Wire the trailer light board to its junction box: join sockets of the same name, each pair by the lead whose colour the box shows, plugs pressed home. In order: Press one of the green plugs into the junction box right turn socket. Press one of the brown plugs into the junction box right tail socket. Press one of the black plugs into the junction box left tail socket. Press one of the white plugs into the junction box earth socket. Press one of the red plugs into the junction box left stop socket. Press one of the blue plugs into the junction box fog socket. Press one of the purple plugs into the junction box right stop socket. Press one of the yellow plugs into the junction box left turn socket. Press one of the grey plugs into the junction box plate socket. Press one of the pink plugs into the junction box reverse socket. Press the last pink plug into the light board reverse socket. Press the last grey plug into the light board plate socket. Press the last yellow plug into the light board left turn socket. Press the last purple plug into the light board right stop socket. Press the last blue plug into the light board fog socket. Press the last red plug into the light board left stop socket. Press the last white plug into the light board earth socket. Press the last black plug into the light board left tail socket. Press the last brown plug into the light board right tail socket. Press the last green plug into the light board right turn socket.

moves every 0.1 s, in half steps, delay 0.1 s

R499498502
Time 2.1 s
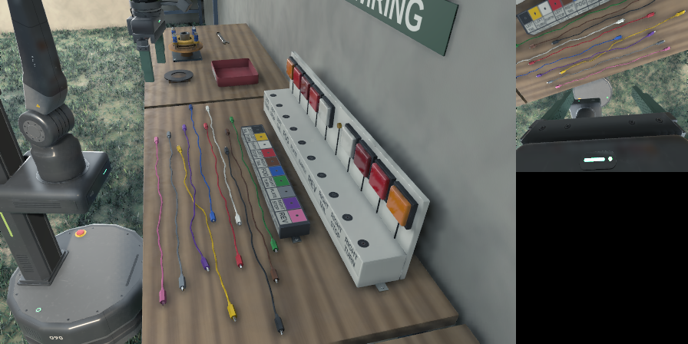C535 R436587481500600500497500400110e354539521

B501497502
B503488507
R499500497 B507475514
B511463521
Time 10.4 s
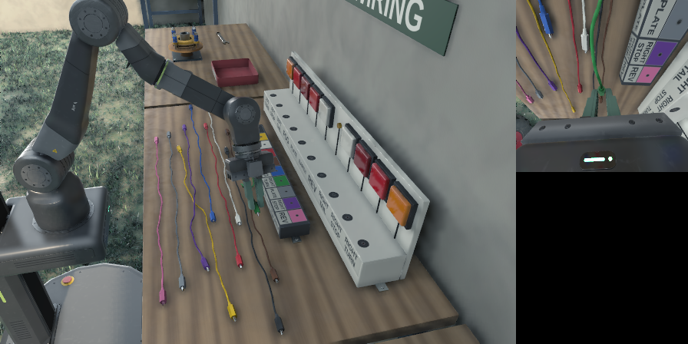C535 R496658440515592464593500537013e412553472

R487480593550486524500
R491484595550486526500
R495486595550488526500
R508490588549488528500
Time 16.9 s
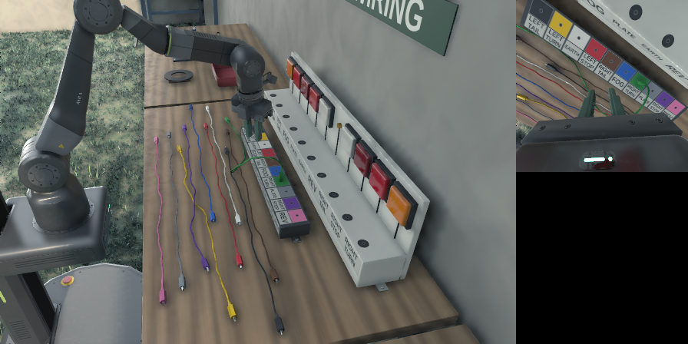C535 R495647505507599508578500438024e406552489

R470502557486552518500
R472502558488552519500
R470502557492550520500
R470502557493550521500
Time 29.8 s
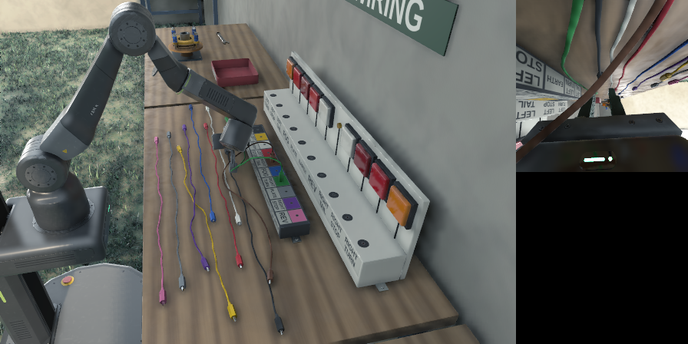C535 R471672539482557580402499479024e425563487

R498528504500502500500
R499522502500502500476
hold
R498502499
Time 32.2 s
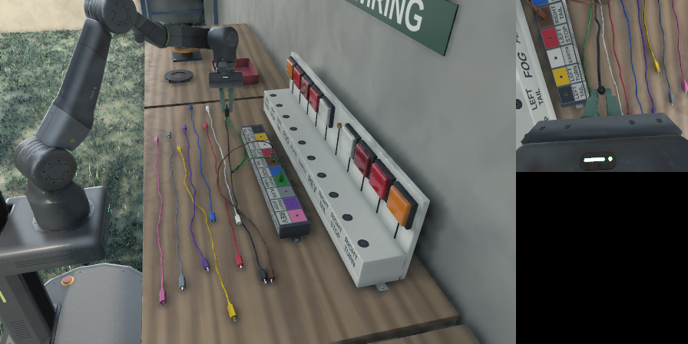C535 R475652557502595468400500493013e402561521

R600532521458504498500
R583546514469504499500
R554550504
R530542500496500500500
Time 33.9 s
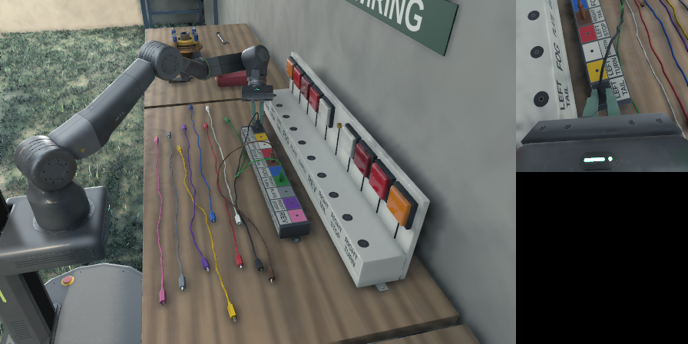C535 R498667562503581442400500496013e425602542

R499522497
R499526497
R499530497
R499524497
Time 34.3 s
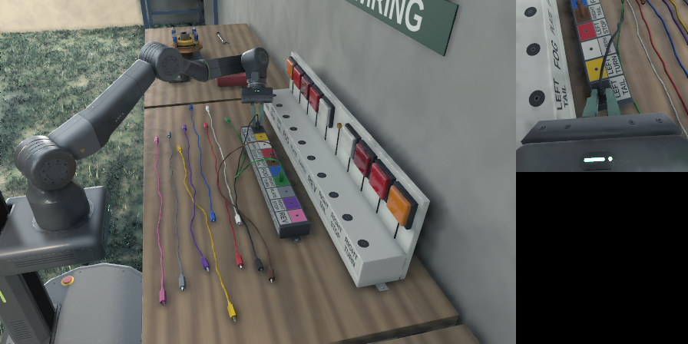C535 R498669562503581441400500496013e425603543

R499520497
R499510497
R499504497
R499498497
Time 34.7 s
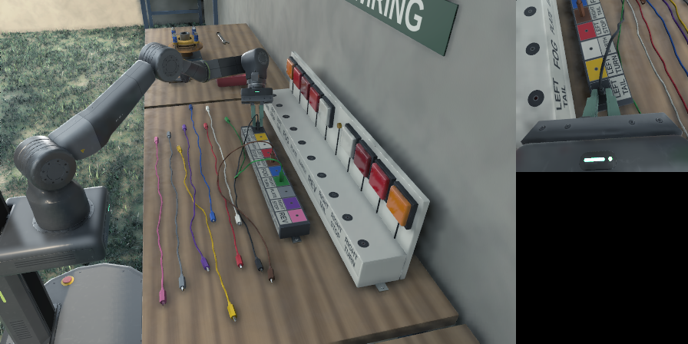C535 R498669562503581441400500496013e425603543

R499496497
hold
hold
R499496497500500500510
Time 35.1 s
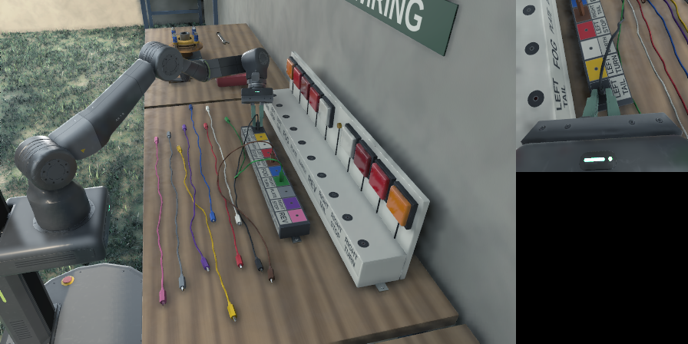C535 R498669562502581442400500496013e425602542

R499496497500500500507
hold
hold
R498490504503496499500
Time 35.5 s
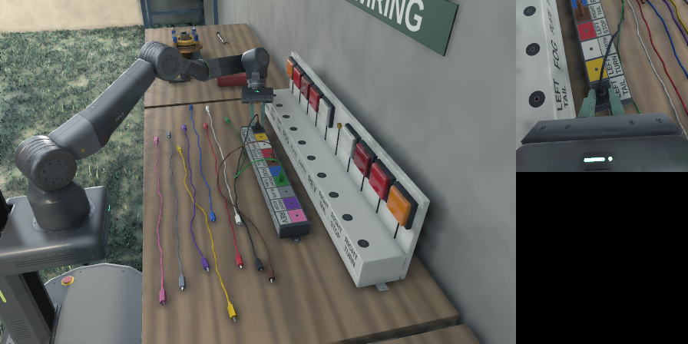C535 R498669562502581442400500496023e425602542

R498474512504490500500
R493452517511478501500
R486434518517466502500
R476428503520458504500
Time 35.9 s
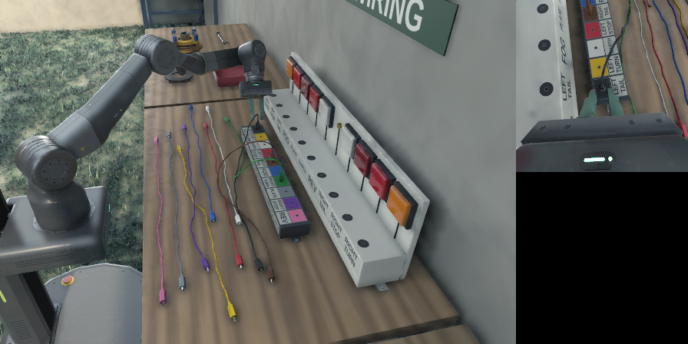C535 R497662565508585447401500484020e422597541

R468440479521454507500
R465454459520452508500
R468464449521452511500
R474476441520450513500
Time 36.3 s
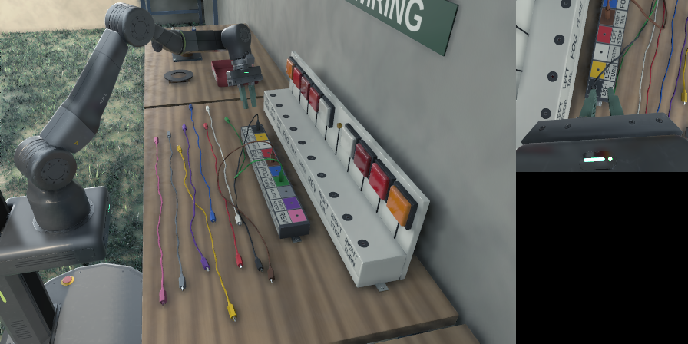C535 R491650560519592466413500450020e411572529

R482486436519450515500
R486492432518452518500
R491496427515452519500
R494500427513450518500
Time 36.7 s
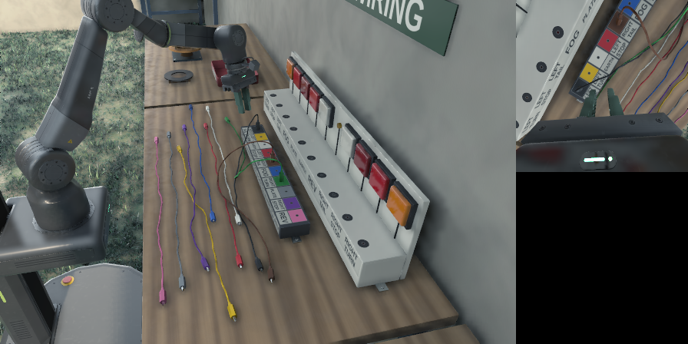C535 R487647548517597484434500425020e403558512

R494500427512450520500
R494500427510450523500
R494500425508450524500
R494500425504450522500
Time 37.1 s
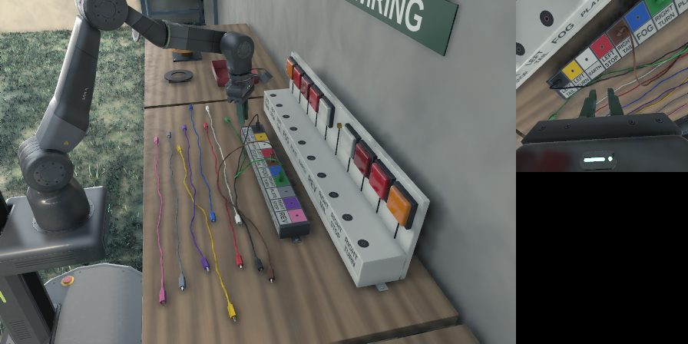C535 R486648530503600499471500404020e404553501

R494500425502450522500
R496500426501450523500
R496500426499450524500
R496502426494450524500
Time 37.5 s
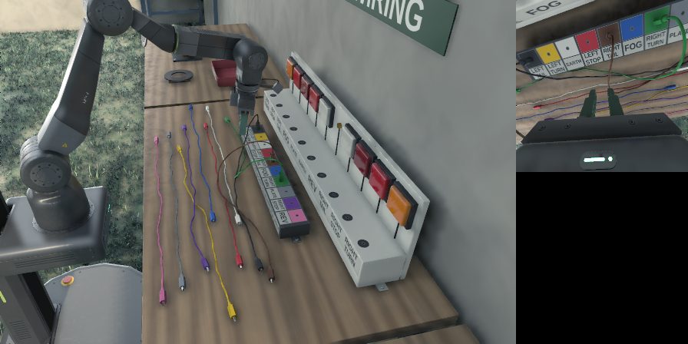C535 R486648514485599499509500400020e409554495

R496500426492450523500
R497502428492450523500
R497500428489452521500
R498502427487452520500
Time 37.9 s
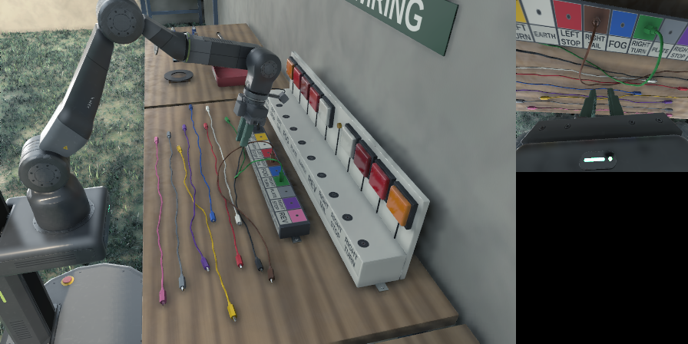C535 R485648498471595486545500411020e416558493

R498500427486450518500
R499502429484450517500
R498506431482450518500
R498514436481450515500
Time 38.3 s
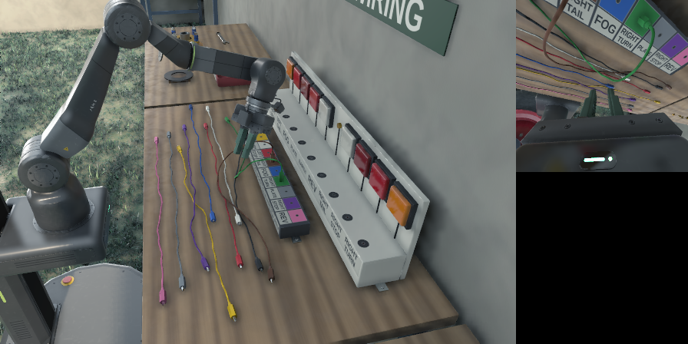C535 R485649482468588464575500434020e420561492

R496522439478450511500
R496530444477450508500
R496538448477450508500
R497542451477450506500
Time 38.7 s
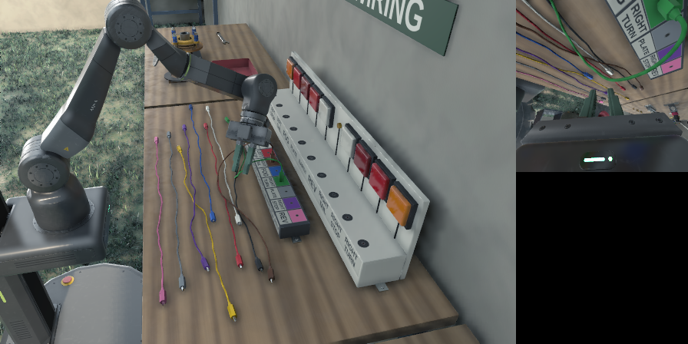C535 R485655469479577440594500466020e420561492

R496544452478450504500
R496544452477452501500
R496544452476452499500
R495538461481460497500
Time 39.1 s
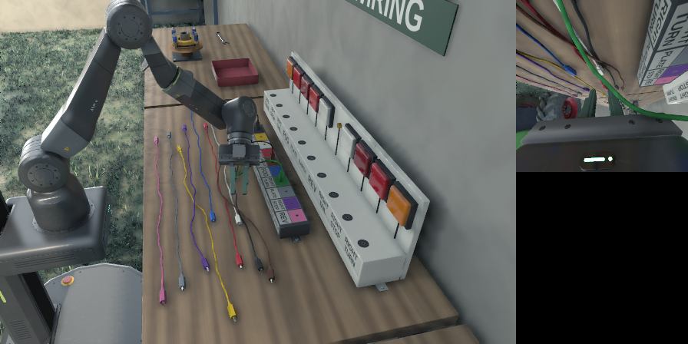C535 R484665458502564423600500503020e421561493

R495526475489472499500
R496514486494484499500
R497506494496492498500
R499500497
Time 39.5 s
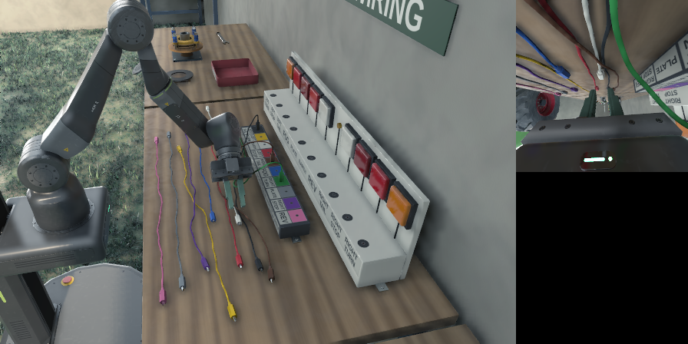C535 R484670453518558420598500522020e422562491

hold
hold
hold
R498508495
R500520491
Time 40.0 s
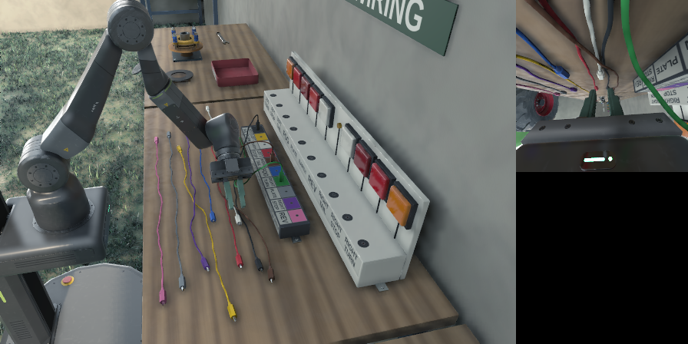C535 R484670453518558420597500522020e422562491

R500528491
R500530491
R498528495
R498520499500500500480
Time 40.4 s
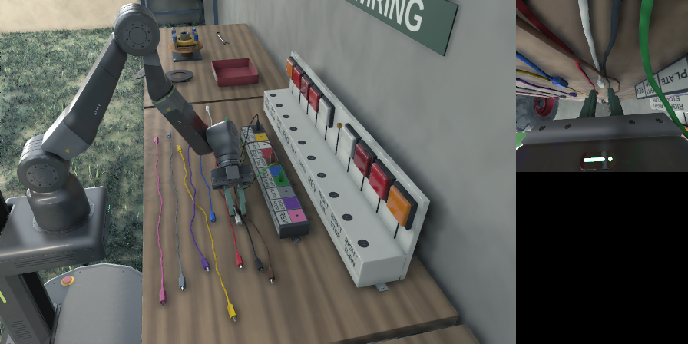C535 R484676451518557420597500522020e426565491

R497510501
hold
hold
R498502499
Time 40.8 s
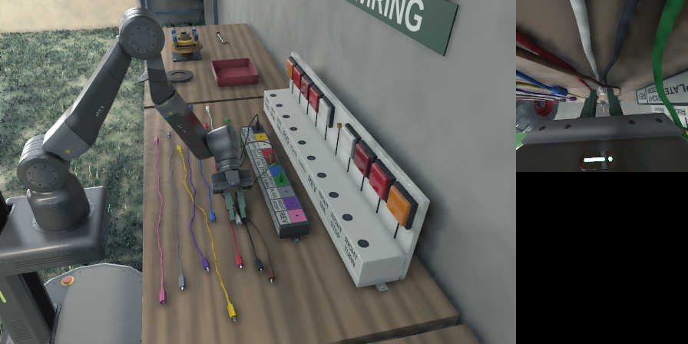C535 R484679451518557420597500522014e428567491

hold
R498498499
R497482501502500501500
R489464503506498501500
R455456517516494504500
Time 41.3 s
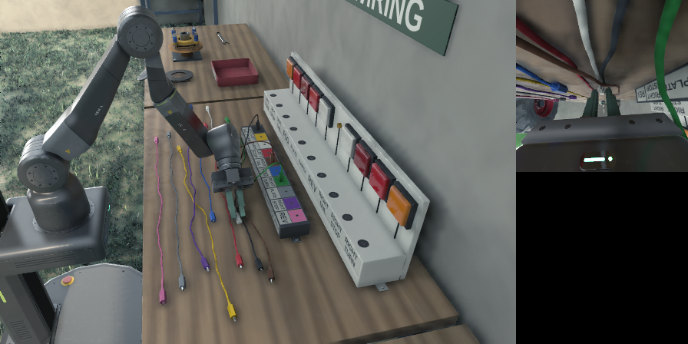C535 R484676452518558421597500523013e427566491

R418458531526492507500
R397462541532492508500
R392466547534492509500
R396466556535492511500
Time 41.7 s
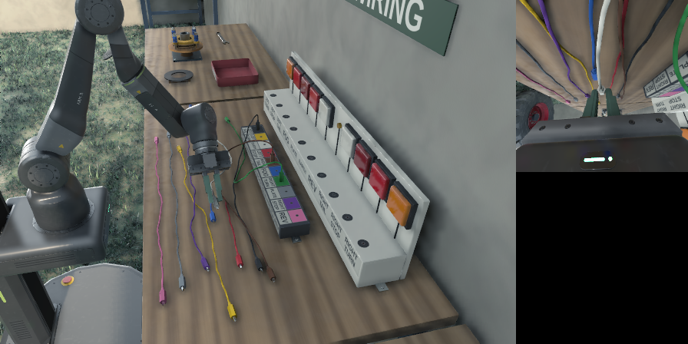C535 R466668459520573435596500529013e407552488

R407462569535492514500
R436454588537490515500
R465448606539490516500
R489446616537490515500
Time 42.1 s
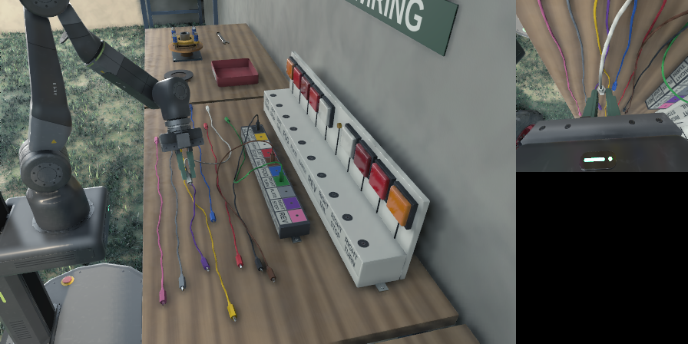C535 R449659475516589458593500536013e381541483

R506448618535490516500
R519448618535490516500
R529452617536490517500
R553462605536490517500
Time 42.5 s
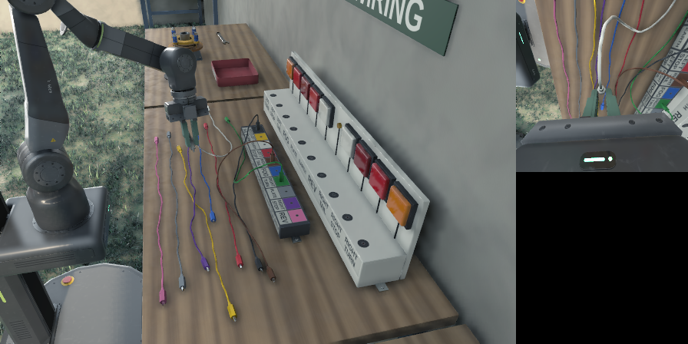C535 R451647501508598484590500543013e374540482

R580472588535490519500
R601484569534492518500
R611492556532492517500
R612496550530492516500
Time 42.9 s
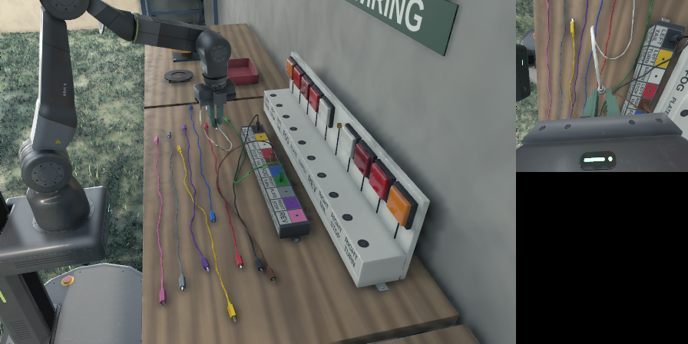C535 R469642519494599509587501549013e388544488

R611498547528492515500
R609498546528492515500
R606500544529492518500
R594520540529492518500
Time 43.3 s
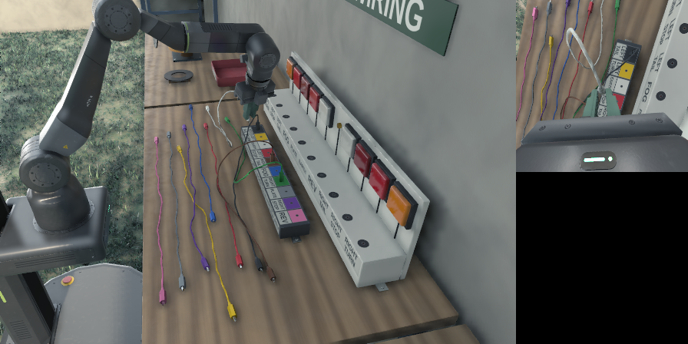C535 R494642530481594529584501555013e414557494

R577548534529492518500
R540578519524492515500
R504596505517494511500
R485576499510498507500
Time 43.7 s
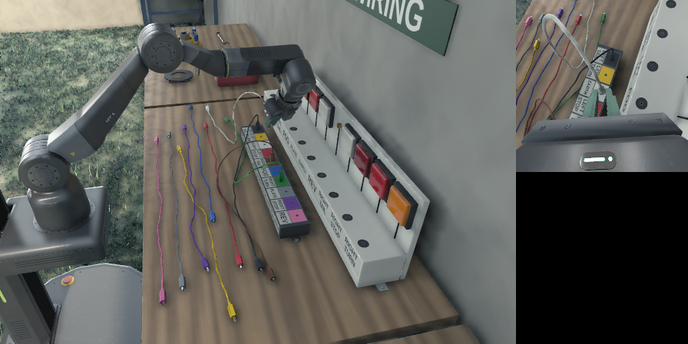C535 R507655535467583544580500560013e436577496

R481548497
R487522495
R492508498
hold
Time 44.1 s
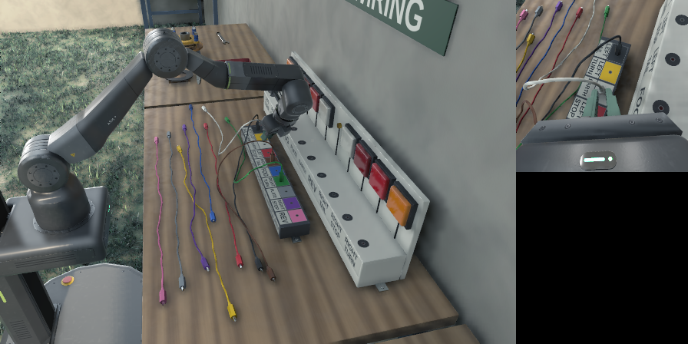C535 R504664535465581546580500561013e439580496

hold
hold
hold
hold
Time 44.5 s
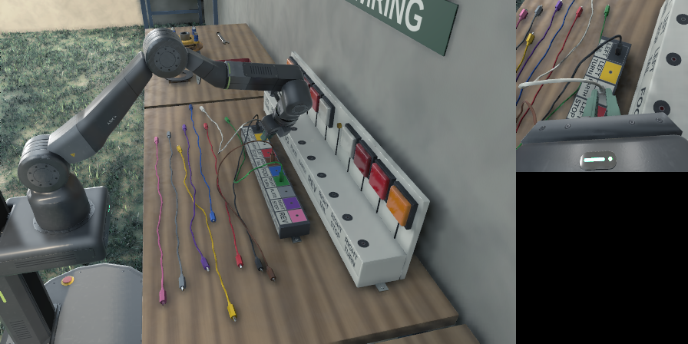C535 R504665535465581546580500561013e439580496

hold
hold
R498504499
R500508500
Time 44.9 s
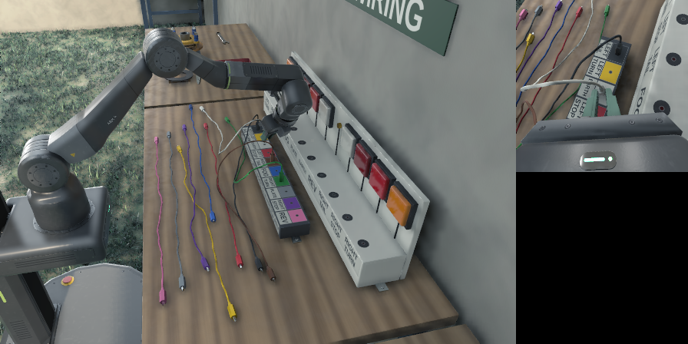C535 R504665535465581546580500561013e439580496

R500512500
R498512499
R498514499
R498516499
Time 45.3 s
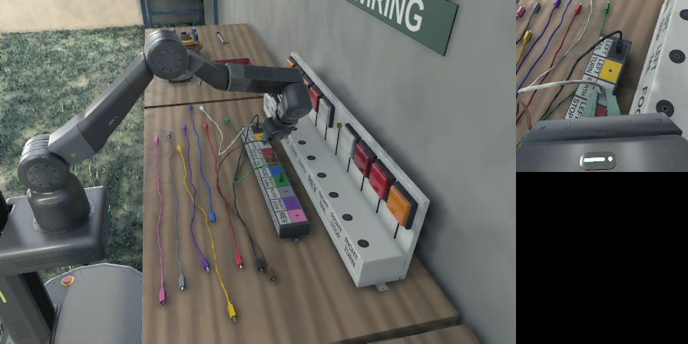C535 R504667535465581546580500561013e440581496

R498520499
R498524499
R498528499498500499500
R497528501
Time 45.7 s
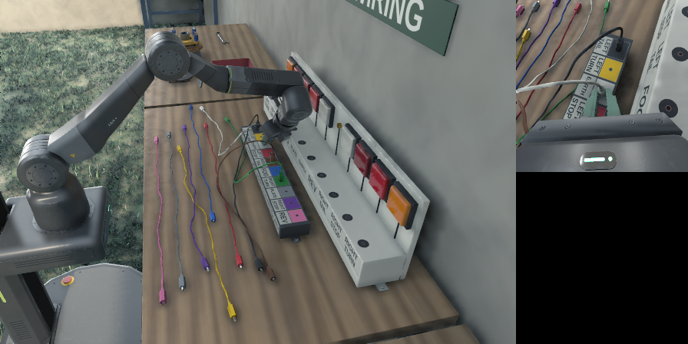C535 R504668535464581547580500561013e441582496

R498518499
R498510499
R498502499
R497496501
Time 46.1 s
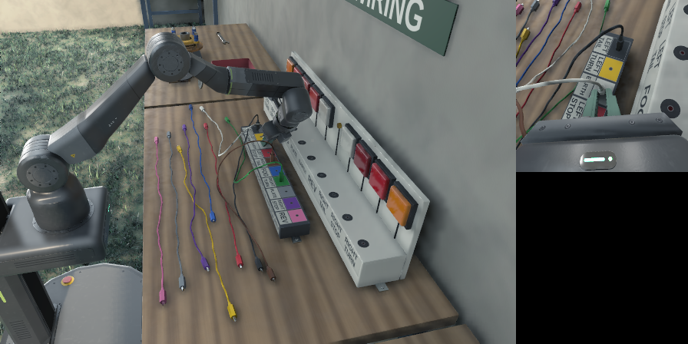C535 R504669535464581547579500561013e441583496

R497494501
hold
R498494499
hold
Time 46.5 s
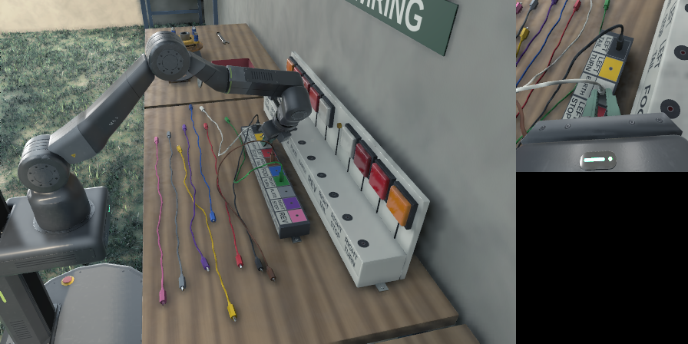C535 R504669535465582546580500561013e440582496

R498498499
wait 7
R498498499500500500511
hold
hold
hold
hold
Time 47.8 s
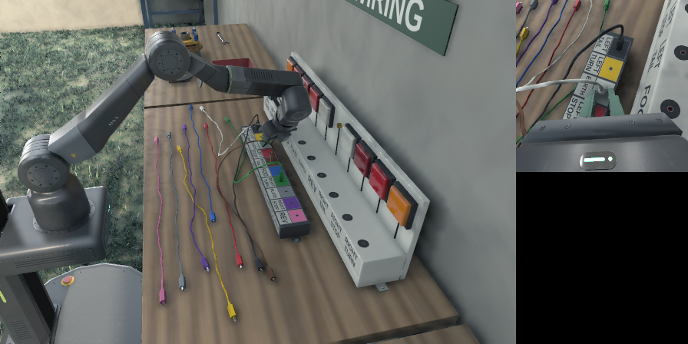C535 R504669535465582546580500561024e440582496

R503486495499500497500
R507466486497502496500
R507442474490504493500
R501426460483506489500
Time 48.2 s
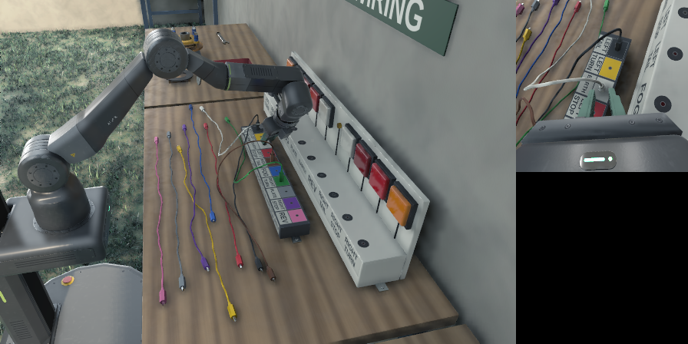C535 R505665533467583545580500560024e439580495

R484422440477508483500
R464432418468510479500
R457452396463512476500
R467476379461512475500
